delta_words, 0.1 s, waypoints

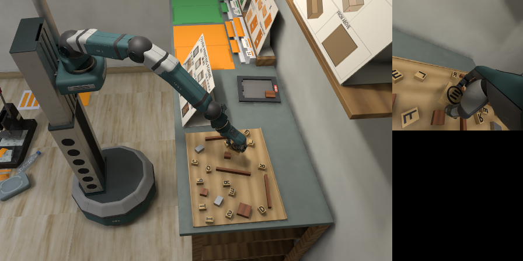R 182 1074 787, 6 99 9, 85 0 -53, 30, tips 15 15 124, 15 76 126, 6 45 66. Base. Camera 1172, 0 77 63, 100 0 0

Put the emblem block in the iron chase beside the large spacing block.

R right 2 down 2 near 2 tipaway 0 close 15t501505500i501494499m500499501 B510500525
